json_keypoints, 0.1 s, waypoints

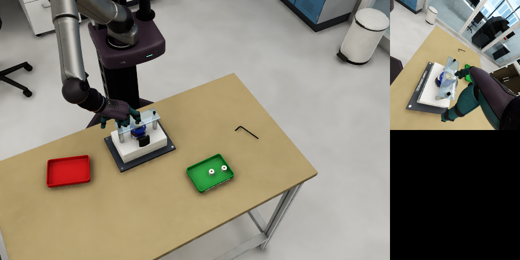R 518 -160 182, 0 0 -100, 16 99 0, 96, tips 15 -11 123, 23 106 124, 6 105 125, -10 40 66, -21 39 60. Base. Camera 1347 -325 1255, -52 29 -80, 43 90 5
{"arm": {"points": [518.2, -159.9, 301.8, 508.9, -217.0, 181.8, 527.4, -102.5, 181.8], "thumb": [14.9, -11.2, 122.8], "index": [23.5, 105.5, 124.4], "middle": [6.0, 105.5, 125.2], "ring": [-9.6, 40.2, 65.9], "little": [-21.0, 38.8, 59.8]}, "base": [0.0, 0.0, 0.000]}

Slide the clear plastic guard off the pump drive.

{"arm": {"points": [515.7, -136.4, 302.1, 489.5, -179.2, 182.1, 541.5, -93.3, 182.2], "thumb": [15.0, -1.1, 124.6], "index": [23.5, 94.4, 125.1], "middle": [6.0, 94.2, 125.2], "ring": [-9.8, 39.4, 65.7], "little": [-21.3, 39.2, 59.4]}, "base": [-0.5, -0.3, 0.000]}
